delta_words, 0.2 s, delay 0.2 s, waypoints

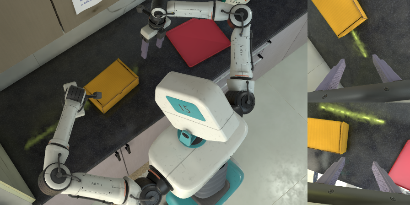R -16 1443 858, -12 98 -12, 71 17 69, 80. L -337 1443 598, -24 94 25, 29 31 -90, 80. Base. Camera 1619, 0 92 39, 100 0 0

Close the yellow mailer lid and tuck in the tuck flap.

done
